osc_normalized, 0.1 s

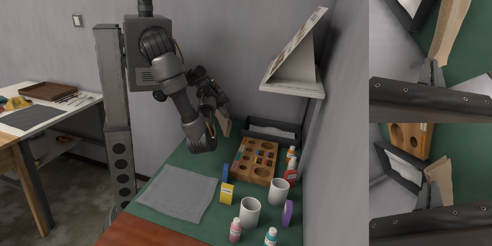R 423 -68 150, 58 1 -82, -81 12 -57, 5. L 446 121 147, 59 -4 -81, -80 9 -59, 4. Base. Camera -22 -1111 668, 19 87 -45, 98 -21 1

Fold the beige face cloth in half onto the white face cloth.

[0.000, 0.000, 0.000, 0.000, 0.000, 0.000, 0.88, 0.000, 0.000, 0.000, 0.000, 0.000, 0.000, 1.00, 0.000, 0.000, 0.000]
